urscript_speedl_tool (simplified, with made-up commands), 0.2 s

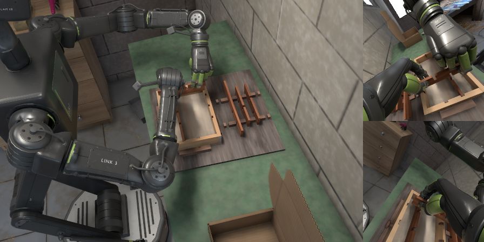R -155 895 859, -8 99 14, -17 -16 97, 2, tips 15 37 124, 23 54 125, 6 54 125, -10 40 60, -21 40 54. L -44 889 878, -20 97 -14, -19 10 98, 2, tips 15 -37 124, 24 -54 125, 6 -54 124, -10 -42 56, -22 -42 51. Base. Camera 1021, -8 78 62, 99 10 0

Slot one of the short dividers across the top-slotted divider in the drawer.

right: speedl(in_tool([-0.002, -0.004, 0.040, 0.00, 0.00, 0.00]), a=5)
right: rq_move(255)
right: set_thumb([0.000, 0.000, 0.000])
right: set_index([0.000, 0.000, 0.000])
right: set_middle([0.000, 0.000, 0.000])
right: set_ring([0.000, 0.001, -0.007])
right: set_little([0.000, 0.001, -0.005])
left: speedl(in_tool([-0.013, 0.007, 0.044, 0.00, 0.00, 0.00]), a=5)
left: rq_move(255)
left: set_thumb([0.000, 0.000, 0.000])
left: set_index([0.000, 0.000, 0.000])
left: set_middle([0.000, 0.000, 0.000])
left: set_ring([0.000, 0.000, 0.000])
left: set_little([0.000, 0.000, 0.000])
set_base([0.000, 0.000, 0.00])
